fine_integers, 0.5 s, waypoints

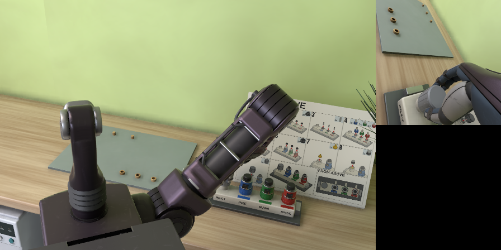R 353 -451 86, 0 1 -100, 100 3 0, 33, tips 12 16 104, 20 61 105, 5 61 105, -8 33 52, -17 33 46. Base. Camera -566 66 877, 79 -33 -51, -36 -93 5
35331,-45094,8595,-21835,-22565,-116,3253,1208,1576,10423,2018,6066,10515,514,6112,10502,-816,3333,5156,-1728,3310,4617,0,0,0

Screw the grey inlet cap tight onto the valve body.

35337,-45115,8742,-30297,-8313,-83,1852,1522,3828,9823,1827,4921,10230,494,5059,10181,-806,3418,4800,-1764,3415,4363,-17,-21,0
